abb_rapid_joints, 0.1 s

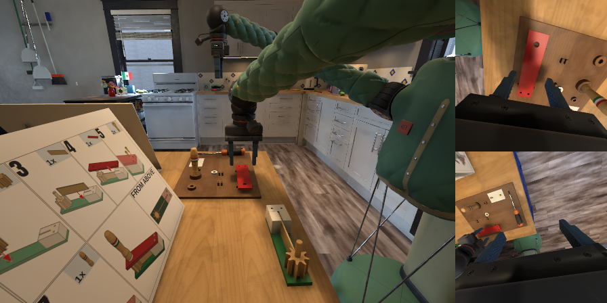R joints 125 43 -106 90 -65 98 -134, 803 -256 334, 0 0 -100, 0 -100 0, 110. L joints 117 32 -116 111 108 -72 164, 702 57 74, 0 0 -100, 100 5 0, 60. Torso joints 476. Camera 714 663 327, 6 -94 -34, -100 -6 -1
T_ROB_R: MoveAbsJ [125.1,42.6,-105.9,89.8,-65.1,98.4,-134.5], vmax, fine, tool0;
T_ROB_R: g_MoveTo 110.0;
T_ROB_L: MoveAbsJ [117.2,31.9,-116.2,111.0,107.8,-72.1,164.0], vmax, fine, tool0;
T_ROB_L: g_MoveTo 60.3;
Set_torso [476.4];

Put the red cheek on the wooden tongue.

T_ROB_L: MoveAbsJ [117.0,31.9,-116.3,111.1,107.5,-71.9,164.1], vmax, fine, tool0;
